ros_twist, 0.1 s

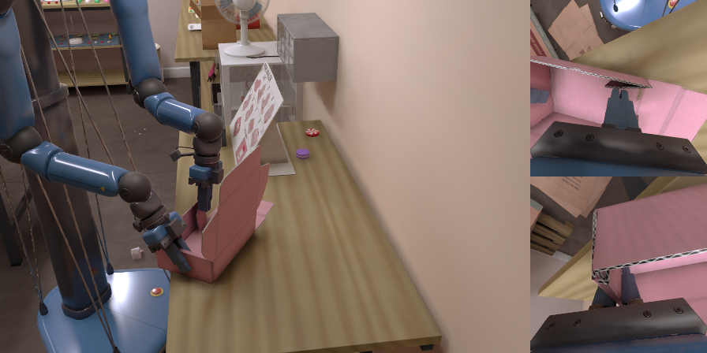R 486 -188 795, 54 1 -84, 0 100 2, 14. L 425 0 835, -3 -17 -98, 1 99 -17, 2. Base. Camera 1057 -952 1569, -37 79 -50, 91 42 -1

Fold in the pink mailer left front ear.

right_twist: {linear: {x: 0.009, y: -0.007, z: 0.000}, angular: {x: 0.01, y: -0.02, z: 0.04}}
right_gripper: {position: 0.000}
left_twist: {linear: {x: 0.101, y: 0.150, z: 0.108}, angular: {x: -0.20, y: -0.30, z: 0.17}}
left_gripper: {position: 0.037}
cmd_vel: {linear: {x: 0.000, y: 0.000}, angular: {z: 0.00}}
